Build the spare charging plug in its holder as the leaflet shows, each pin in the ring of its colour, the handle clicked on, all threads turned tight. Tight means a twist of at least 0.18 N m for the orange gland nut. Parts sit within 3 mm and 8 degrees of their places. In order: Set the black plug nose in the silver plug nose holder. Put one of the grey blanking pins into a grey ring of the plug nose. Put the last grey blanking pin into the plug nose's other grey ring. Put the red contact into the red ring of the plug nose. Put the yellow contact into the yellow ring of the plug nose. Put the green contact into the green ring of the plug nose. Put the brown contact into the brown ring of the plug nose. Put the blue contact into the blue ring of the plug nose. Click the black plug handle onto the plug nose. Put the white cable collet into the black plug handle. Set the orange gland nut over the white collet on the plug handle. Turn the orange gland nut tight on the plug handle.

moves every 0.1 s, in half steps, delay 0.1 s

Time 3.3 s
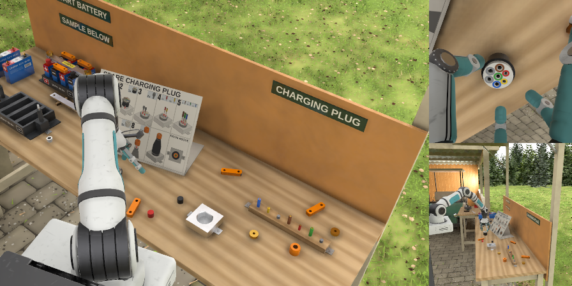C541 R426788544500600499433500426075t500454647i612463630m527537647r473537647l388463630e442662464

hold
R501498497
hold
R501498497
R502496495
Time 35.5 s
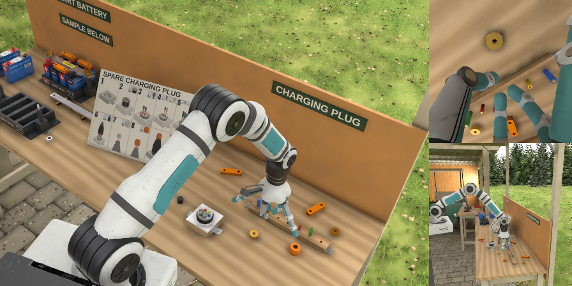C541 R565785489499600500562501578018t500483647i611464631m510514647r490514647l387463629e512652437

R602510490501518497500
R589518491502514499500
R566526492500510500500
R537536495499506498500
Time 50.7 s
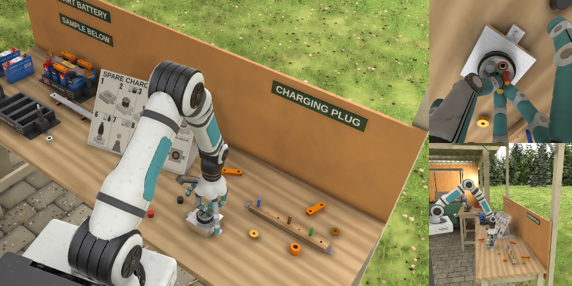C541 R512790497500600500584500554003t500491646i589471645m506508647r494508646l410471645e488642447

Rt500504498m498497498r502497498
Rt500499500m500499500r500499500
Rm500501500r500501500
Rm500501500r500501500
Rt500500499m501501500r499501500
Rt500499500i502499499m501501500r499501500l498500499
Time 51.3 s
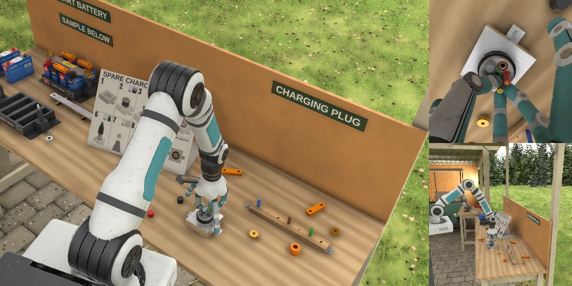C541 R512790497500600500584500554007t500489647i589471645m507509647r493510647l410471645e488642446

Rt500496500m502503499r498503499
R499498498t500497500r499502499
Ri509497495r499501500l491497495
Ri512496493l487495492
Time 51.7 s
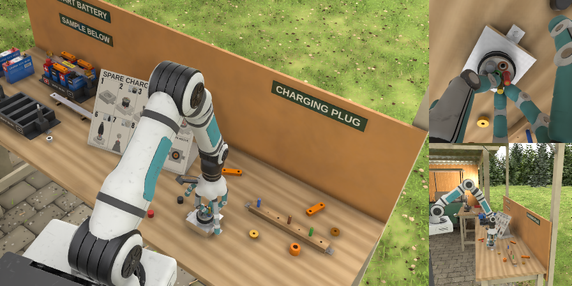C541 R512790497500600500584500554012t500486646i591470644m509511646r491511646l409471644e487642447

R501490497i516495490l487495492
R501476497i513496491l488496491
R507468497t500496500i510497493m502503500r498503500l491497492
R516470496i506498495l496499496
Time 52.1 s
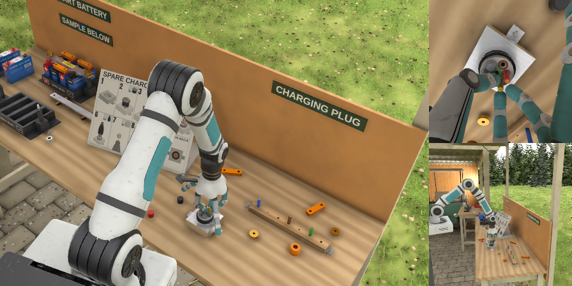C541 R512787497500600500584500554013t500485646i608465633m509512646r491512646l392465634e487639445

R539478490l494498494
R570484486l493498494
R594490481
R605494476l496499496
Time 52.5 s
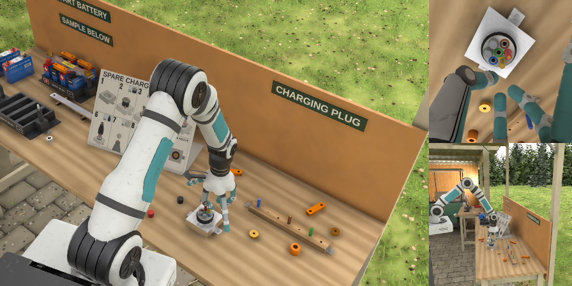C541 R520783495500600500584500554020t500482646i612464630m511515646r489514646l391464632e490638442

R609496476
R609496476
R608500479l498499498
R608506479
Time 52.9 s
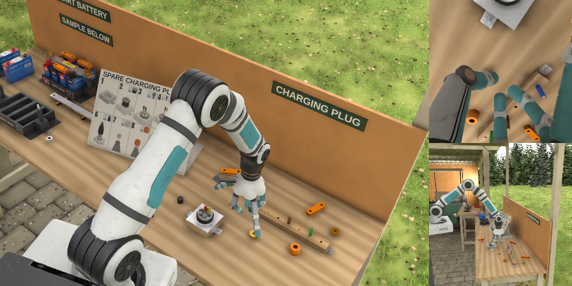C541 R543782491499600500584500554020t500482646i612463630m511515646r489514646l390464632e501642438

R608510479l496499496
R606510480l497499497
R606508480499500498500
R608508479
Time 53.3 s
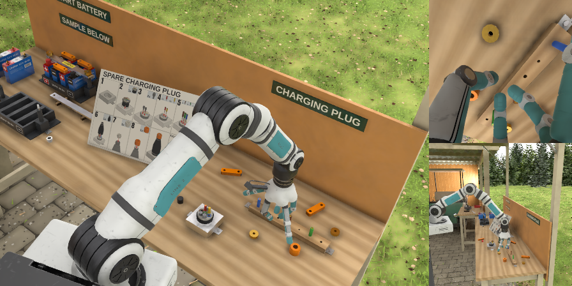C541 R567784487499600500584500554020t500482646i612463630m511515646r489514646l389464631e513651436

R603506481
R590506482
R566508488
R538516493
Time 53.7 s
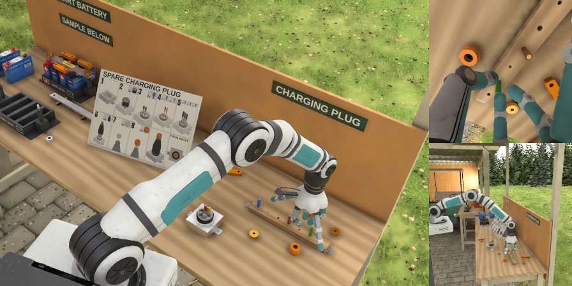C541 R591786482499600500584501554020t500482646i612463630m511515646r489514646l388464630e524666433

R516522496
R504526498
R499522498
hold
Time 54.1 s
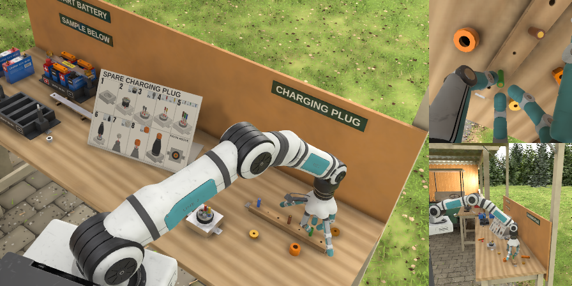C541 R595792482500600500584500554020t500482646i612463630m511515646r489514646l388464630e526672433

R497500499
hold
hold
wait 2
R497496499
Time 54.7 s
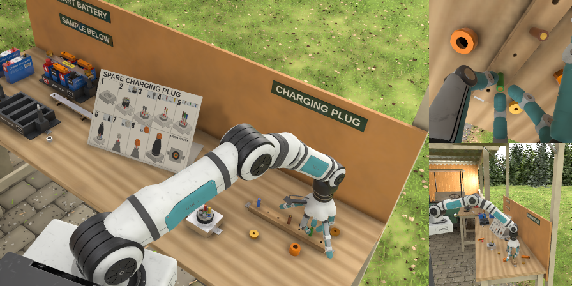C541 R595793482500600500584500554020t500482646i612463630m511515646r489514646l388464630e526672433

hold
hold
R497498499
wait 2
R495498498
Rt500501500m499499500r501499500l499500499
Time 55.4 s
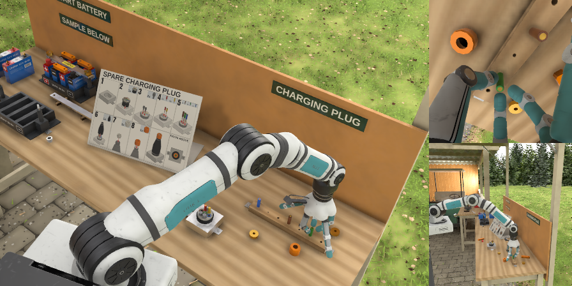C541 R594792482500600500584500554020t500482646i612463630m511515646r489514646l388464630e526671433

Rt500504500m497497500r503497500
Rr503496500
Rt500504500m497496500r503496500
Rt500504500m497496500r503496500
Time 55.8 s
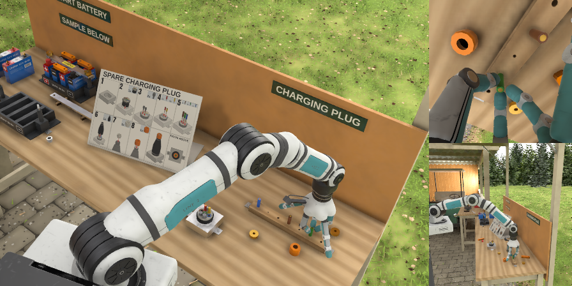C541 R594792482500600500584500554012t500486646i612463630m508512647r492511647l389464631e526671433

Rt500504500m497496500r503496500
Rt500504500m497496500r503496500
Rt500501499m499498499r502498499
Rt500505497i499500501m497496497r503496497l499500499
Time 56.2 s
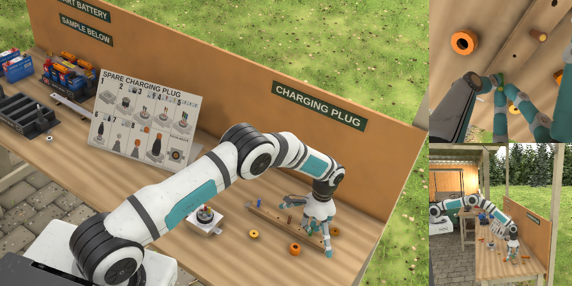C541 R594792482500600500584500554008t500488647i612463630m507510648r493509648l389464631e526671433

Rt500508495i495501504m495494495r505494495l503501502
R497496499t500509495i494502505m495494495r505494495l506502505
R497482499i494502505l506502505
R497468499i494502505l504501503
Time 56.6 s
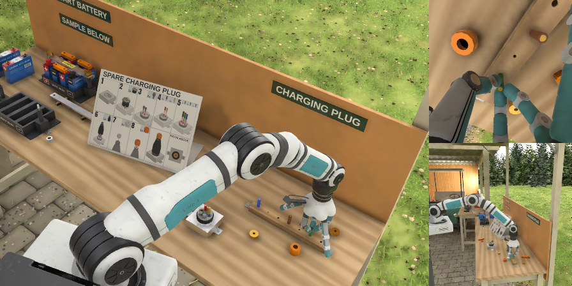C541 R594791482500600500584500554006t500488646i607465634m507509646r494509647l397467638e526670433

R493462499i494502505r504494496l502500502
R483464501i494502504
R459470506500502500500i494502504l501500500
R434476512500506500500i495502503l502501501
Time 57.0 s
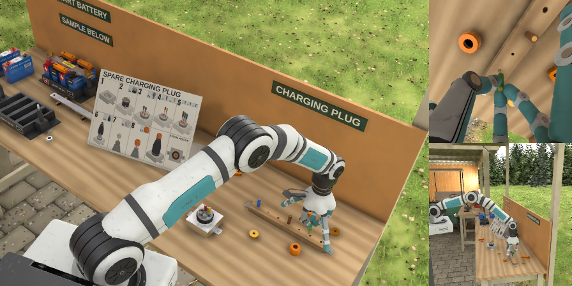C541 R590784482500600500584500554006t500488646i599467640m507509646r494509647l400467640e523663432

R412476517500510500500i494502503l504501503
R400474515500512500500i495502503l505502503
R396470515500512500500i495502503l503501502
R398470514499514503500i496502502l500500499
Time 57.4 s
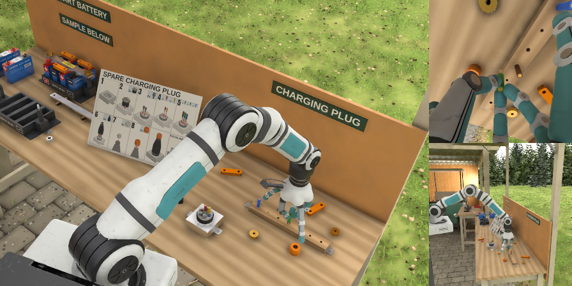C541 R570779486501600500589499546006t500488646i593470643m507509646r494509647l405469643e513649434

R398468514499514503500i497501501l501500500
R399468512500514500500
R398468510500512500500i498500501l504502502
R398470510501512502500
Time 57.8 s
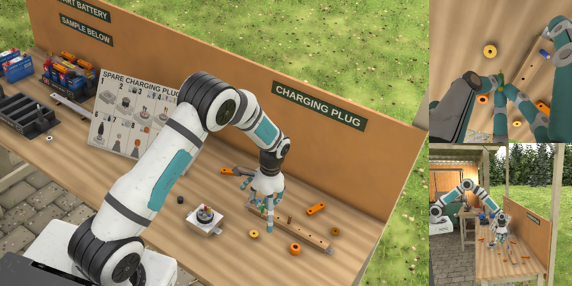C541 R548773489501600500593499537006t500488646i590471645m507509646r494509647l406469643e501638434

R396476511501514502500m496495497l504501502
R396482511501514502500
R397492512498514501500
R398502514498512501500
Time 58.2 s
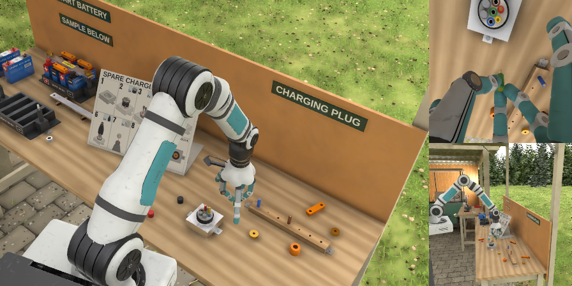C541 R526769492501600500596500527006t500488646i589471646m507509647r494509647l410470645e489631434

R409512516501510502500
R426518515501506502500
R453522511
R476526504
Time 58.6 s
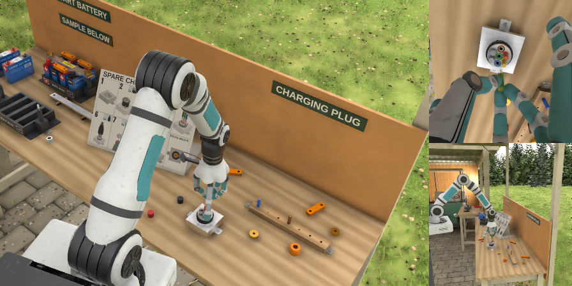C541 R509773496500600499597500522006t500488646i589471646m507509647r494509647l410470645e482631438

R491526499
R499526498
R501516497
R501504497502502499500
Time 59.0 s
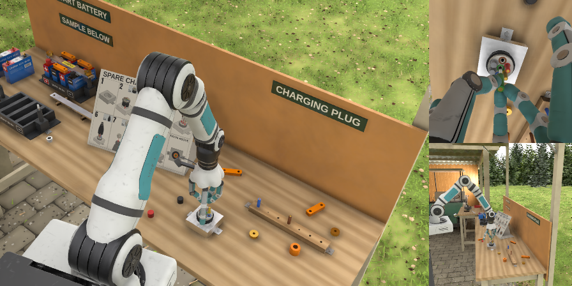C541 R508778496500600499597500522006t500488646i589471646m507509647r494509647l410470645e483634441

hold
hold
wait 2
R503500497
hold
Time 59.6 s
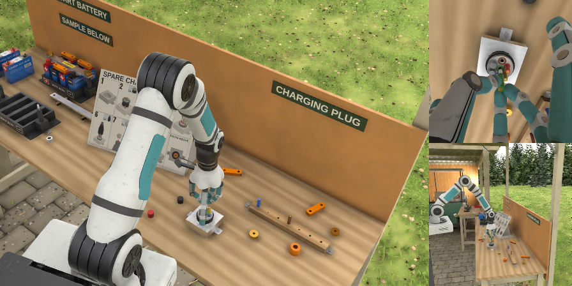C541 R508778496500600500598500522006t500488646i589471646m507509647r494509647l410470645e483633441

R503498497
hold
R501498497
hold
R499502498
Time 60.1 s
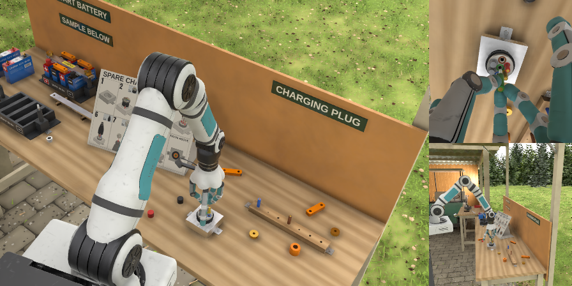C541 R509778496500600500598500522006t500488646i589471646m507509647r494509647l410470645e483633441

R499504498
R499508498
R499514498
R499518498
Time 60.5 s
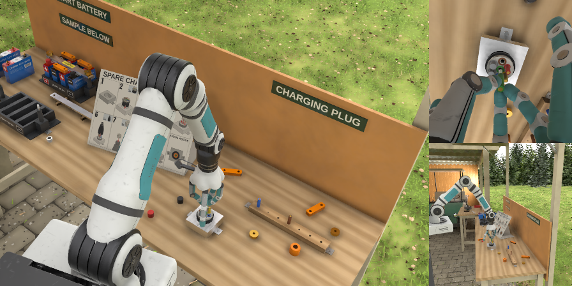C541 R508781496500600500598500522006t500488646i589471646m507509647r494509647l410470645e484635442

R501522497
R503522497
R503516497
R501508497
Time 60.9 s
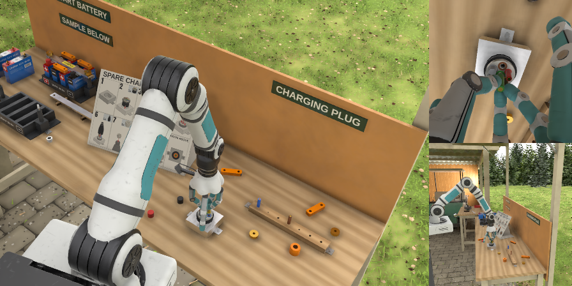C541 R509785496500600500598500522006t500488646i589471646m507509647r494509647l410470645e485638444

hold
hold
Rt500506496m496496497r502495497
Rt500502499m499499499r501498499
Rt500499500m501500500r500501500
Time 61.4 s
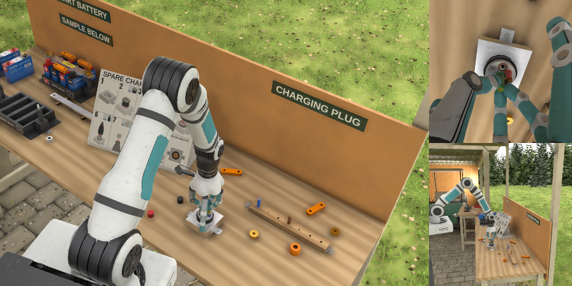C541 R509786496500600500598500522006t500489646i589471646m507509647r493509647l410470645e485638444

Rm501500500
Rt500499500m500501500r500501500
Rt500499500m500501500r499501500
Rt500497500m502503500r498502500
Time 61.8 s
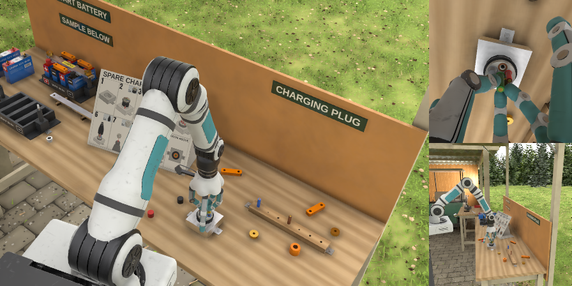C541 R508786496500600500598500522009t500487646i589471646m508510647r493510647l410470645e485638444

Rt500497500r498502500
Rt500498500
hold
R501496497
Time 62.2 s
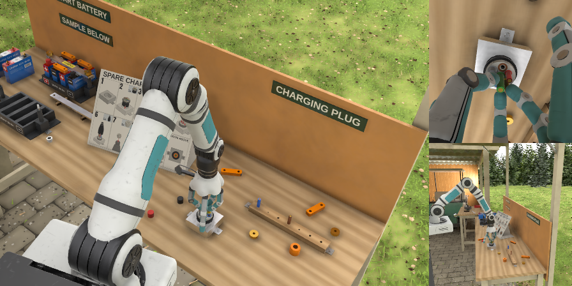C541 R508786496500600500598500522015t500484646i589471646m510513647r491512647l410470645e485638444

R501482497
R503470497t500499500i509497495m501501500r499502500l491497495
R512470497t500498500i513496492m501502500r498503500l487496492
R526476496500496500500i513496492l483495489
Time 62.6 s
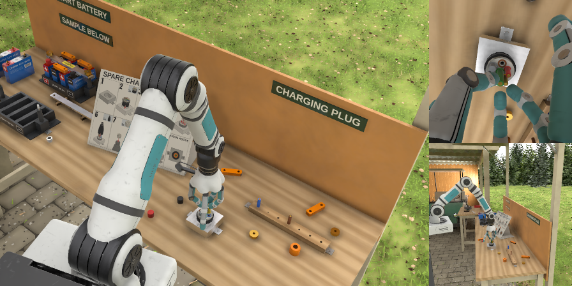C541 R510781495500600500598500522018t500483646i595469642m510514647r490514647l403468641e484635442

R555482497500488500500i513496491l487496491
R583486496498482501500i510497493l491497492
R602494495498474501500i509497493l495498495
R607502492500470500500l497499497
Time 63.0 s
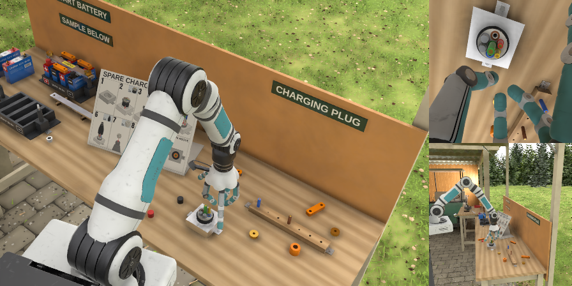C541 R525778495500600499594500534020t500482646i610464632m511515647r489515647l391464633e492637440

R607512492502468499500i503499497
R606518495502468499500
R606522495500470500500l496499496
R607522497499470498500i503499497
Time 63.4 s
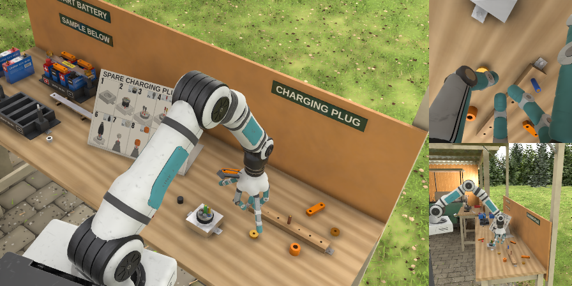C541 R549782494499600500583501555020t500482646i610464632m511515647r489515647l390464632e504646440

R607520497499468498500
R602514496500470500500
R591508495502476499500
R578506496501482497500i502500498
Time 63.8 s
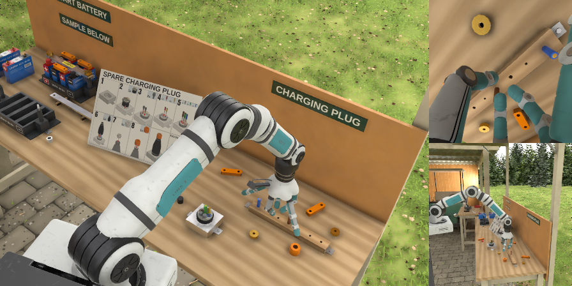C541 R571786494499600500570501572020t500482646i612463630m511515647r489515647l390464632e515658439

R550512496501490497500
R525520498
R508526499
R500526500
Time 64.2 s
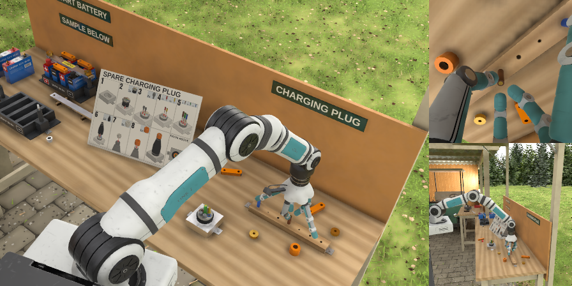C541 R579790493500600500566500575020t500482646i611464631m511515647r489515647l390464632e519665439

R497514499i503499497
R497504499500500500500
hold
Ri502499498
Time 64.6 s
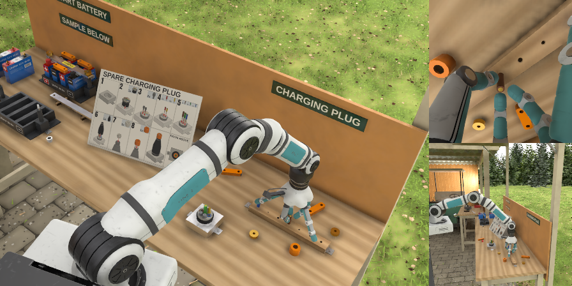C541 R579793494500600500566500575020t500482646i612464630m511515647r489515647l390464632e519667440

hold
Ri501499499
hold
R497496497
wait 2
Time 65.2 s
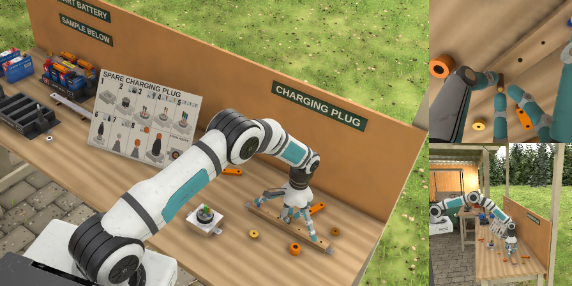C541 R578793494500600500566500575020t500482646i613463629m511515647r489515647l390464632e519667440

hold
R498498501
Rt500501501m499498500r502498500l497499497
Rt500505501m497495500r504495500
Rt500505500
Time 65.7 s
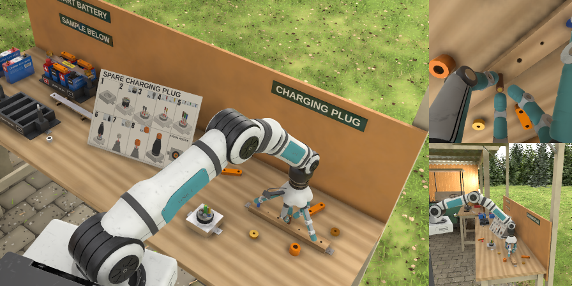C541 R578792494500600500566500575019t500483647i613463629m510514647r490514647l390464632e519667440

Rt500506499m496495499r504495499
Rt500506499m496495499r504495499
Rt500504500m496496500r502497500
Rt500502498m498498498r502497498l498499498
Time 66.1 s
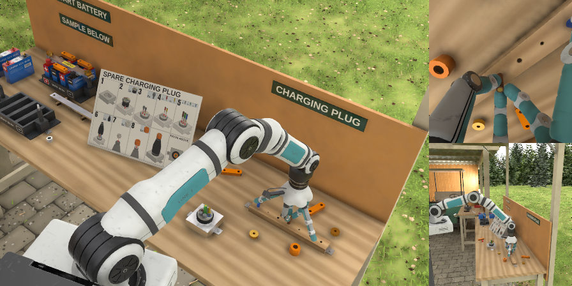C541 R578792494500600500566500575008t500488647i613463629m507509647r493510648l390464631e519666440

Rt500505496i498501502m497496496r504495496l499500499
Rt500509494i495502505m496494495r506493494l503501502
Ri493503506m495494496l506502505
R499494498i493502506r505494496l506502505
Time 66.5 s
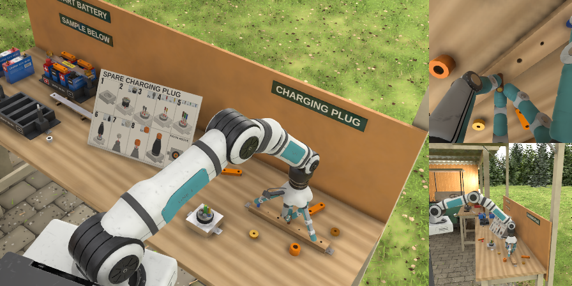C541 R578792494500600500566500575006t500488646i610464632m507508646r494509647l393465635e519667440

R499482498i494502505r504494496l504501503
R497466499i494502505
R493454499l502500501
R485450500500498500500
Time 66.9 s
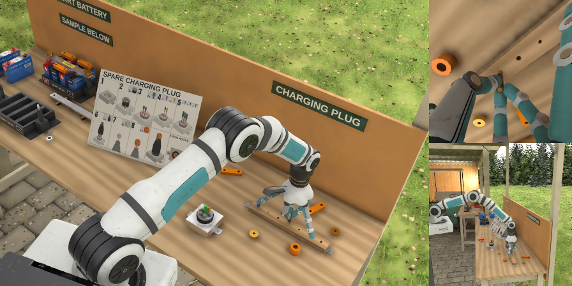C541 R578788494500600500566500575006t500489646i602467638m507508646r493509647l400467640e518662439

R458452502500494500500
R429456506500492500500
R407460510500488500500
R399462512500484500500
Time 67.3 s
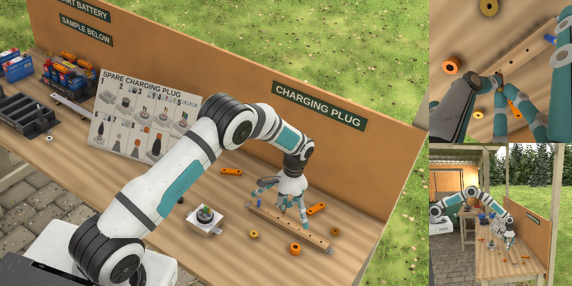C541 R567778495500600500563500578006t500489646i600467640m507508646r493509647l404468642e509650438

R395464513500484500500
R395466513498484501500
R394470511499484503500
R394472510501484502500
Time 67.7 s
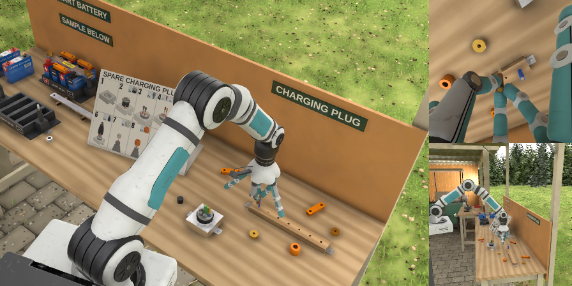C541 R545771498501600500553500585006t500489646i600467640m507508646r493509647l404468642e497639438

R392478506500484500500
R392486501500484500500
R394496496499484503500
R399504492499486503500
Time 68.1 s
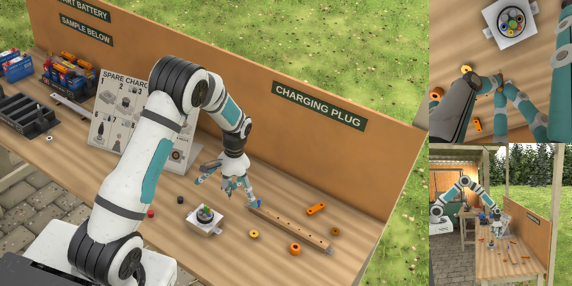C541 R524767499501600500543500590006t500489646i600467640m506508646r493509647l404468642e488632437

R419508492501492502500
R440512492501496502500
R469528493
R490542496
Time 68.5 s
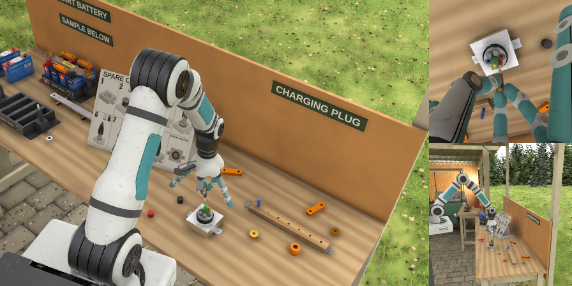C541 R505770498500600500537500593006t500489646i600467640m506508646r493509647l404468642e480630438

R501542497
R504532498
R503516497
hold
